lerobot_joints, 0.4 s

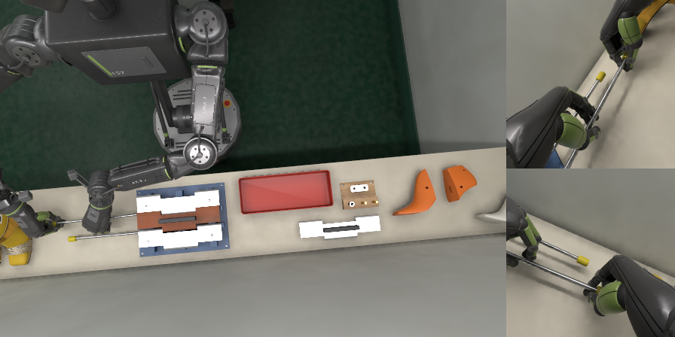R joints 24 66 -26 98 -108 52 -157, 503 -359 892, 0 32 -95, 100 0 0, 0, tips 10 45 121, 18 47 122, 7 45 62, -10 43 56, -22 41 51. L joints 69 -7 -87 74 31 -59 57, 507 -216 895, 14 -10 -99, -81 56 -17, 8, tips 16 -35 124, 23 -58 125, 6 -59 125, -10 -40 66, -21 -39 59. Torso joints 432. Base. Camera 470 295 1861, -9 1 -100, 9 100 0
{"right_j1.pos": 23.5, "right_j2.pos": 65.8, "right_j3.pos": -26.3, "right_j4.pos": 97.7, "right_j5.pos": -107.7, "right_j6.pos": 51.6, "right_j7.pos": -157.4, "right_grip.pos": 0, "right_thumb_x.pos": 9.6, "right_thumb_y.pos": 45.3, "right_thumb_z.pos": 120.6, "right_index_x.pos": 18.1, "right_index_y.pos": 46.6, "right_index_z.pos": 121.8, "right_middle_x.pos": 6.5, "right_middle_y.pos": 45.2, "right_middle_z.pos": 61.9, "right_ring_x.pos": -10.4, "right_ring_y.pos": 42.8, "right_ring_z.pos": 56.2, "right_little_x.pos": -21.7, "right_little_y.pos": 41.3, "right_little_z.pos": 51.3, "left_j1.pos": 69.4, "left_j2.pos": -6.9, "left_j3.pos": -87.0, "left_j4.pos": 73.8, "left_j5.pos": 31.3, "left_j6.pos": -58.6, "left_j7.pos": 56.5, "left_grip.pos": 9, "left_thumb_x.pos": 15.7, "left_thumb_y.pos": -35.3, "left_thumb_z.pos": 123.7, "left_index_x.pos": 23.4, "left_index_y.pos": -58.3, "left_index_z.pos": 125.0, "left_middle_x.pos": 6.2, "left_middle_y.pos": -58.7, "left_middle_z.pos": 125.5, "left_ring_x.pos": -9.9, "left_ring_y.pos": -40.1, "left_ring_z.pos": 65.9, "left_little_x.pos": -21.5, "left_little_y.pos": -39.2, "left_little_z.pos": 59.3, "t1.pos": 431.5, "forward.pos": 0.0, "left.pos": 0.0, "turn_left.pos": 0.0}

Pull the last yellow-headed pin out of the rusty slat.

{"right_j1.pos": 23.2, "right_j2.pos": 66.8, "right_j3.pos": -25.5, "right_j4.pos": 95.5, "right_j5.pos": -104.7, "right_j6.pos": 51.2, "right_j7.pos": -160.9, "right_grip.pos": 0, "right_thumb_x.pos": 21.2, "right_thumb_y.pos": 79.9, "right_thumb_z.pos": 98.4, "right_index_x.pos": 25.0, "right_index_y.pos": 14.9, "right_index_z.pos": 97.8, "right_middle_x.pos": 6.5, "right_middle_y.pos": 44.7, "right_middle_z.pos": 62.3, "right_ring_x.pos": -10.7, "right_ring_y.pos": 42.9, "right_ring_z.pos": 55.8, "right_little_x.pos": -21.3, "right_little_y.pos": 41.3, "right_little_z.pos": 51.2, "left_j1.pos": 69.7, "left_j2.pos": -6.8, "left_j3.pos": -86.7, "left_j4.pos": 74.0, "left_j5.pos": 31.7, "left_j6.pos": -58.9, "left_j7.pos": 56.3, "left_grip.pos": 11, "left_thumb_x.pos": 14.0, "left_thumb_y.pos": -33.7, "left_thumb_z.pos": 124.6, "left_index_x.pos": 23.6, "left_index_y.pos": -59.2, "left_index_z.pos": 125.2, "left_middle_x.pos": 6.3, "left_middle_y.pos": -59.4, "left_middle_z.pos": 125.8, "left_ring_x.pos": -10.0, "left_ring_y.pos": -40.2, "left_ring_z.pos": 66.3, "left_little_x.pos": -21.2, "left_little_y.pos": -39.3, "left_little_z.pos": 59.8, "t1.pos": 431.5, "forward.pos": 0.0, "left.pos": -0.1, "turn_left.pos": 0.0}
